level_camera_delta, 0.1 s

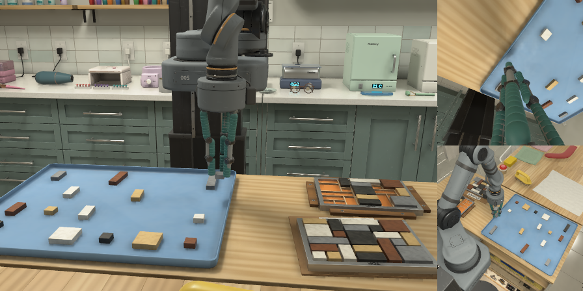R 3 332 889, -1 100 0, -30 0 -96, 24. Base. Camera 406, 0 30 95, 100 0 0

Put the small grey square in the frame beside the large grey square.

R554501497500500499476 B500500500
